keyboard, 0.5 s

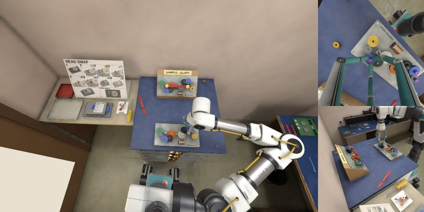R 189 847 294, -1 100 0, -99 -1 -17, 16, tips 0 -16 198, 11 7 199, -13 7 199. Base. Camera 909, 0 88 48, 100 0 0

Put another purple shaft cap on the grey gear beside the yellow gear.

> a8 r14 w9 k2 q8 j6 z4 thumb 0 -2 1 index 2 0 1 middle 0 1 1
